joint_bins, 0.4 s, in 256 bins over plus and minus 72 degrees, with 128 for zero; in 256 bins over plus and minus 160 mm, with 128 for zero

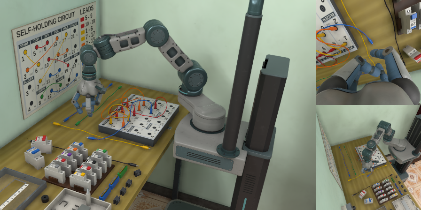R joints 42 -76 35 80 -1 65 12, 558 141 100, -1 0 -100, 93 37 -1, 0, tips 0 28 121, 20 0 157, 0 45 157, -20 0 157. Torso joints 587. Base. Camera -161 1314 870, 29 -83 -47, -93 -36 6

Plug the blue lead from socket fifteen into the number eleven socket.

122 133 139 126 129 119 144 0 128 128 128 128 128 128 128 128 128 128 128 128 128 128 128 128
